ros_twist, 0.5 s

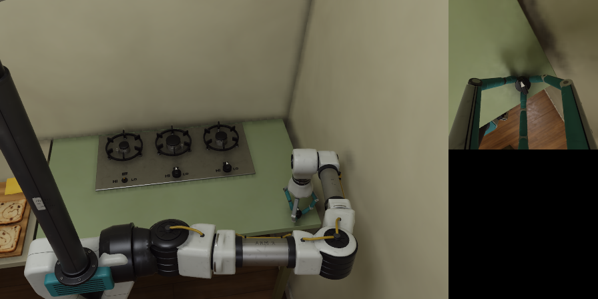R 306 -660 14, 0 -10 -100, -88 -47 5, 33, tips 0 -23 197, 19 11 198, -20 12 198. Base. Camera -444 -243 1227, 66 -12 -74, -15 -99 3

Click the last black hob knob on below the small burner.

twist: {linear: {x: 0.000, y: 0.000, z: 0.019}, angular: {x: 0.16, y: 0.00, z: 0.00}}
gripper: {position: 0.050}
thumb: {thumb_x: 0.000, thumb_y: -0.013, thumb_z: 0.003}
index: {index_x: 0.016, index_y: 0.008, index_z: 0.002}
middle: {middle_x: -0.013, middle_y: 0.005, middle_z: 0.002}
cmd_vel: {linear: {x: 0.000, y: 0.000}, angular: {z: 0.000}}
